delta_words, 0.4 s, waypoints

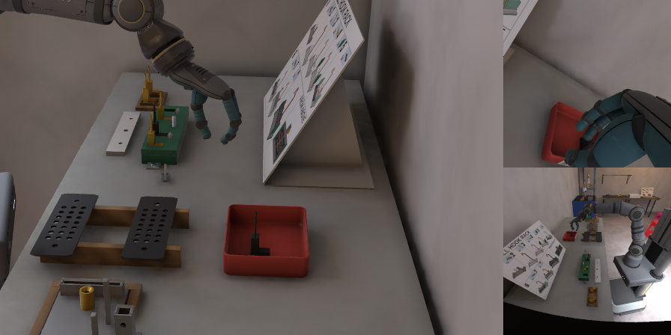R -41 458 1072, 9 100 -1, 89 -9 -46, 22, tips 13 22 104, 20 57 105, 5 56 105. Base. Camera 602, 1 43 90, 100 -3 0

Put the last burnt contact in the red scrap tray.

R left 77 away 152 tipleft 2t500500500i500500501m500500500 B500500500
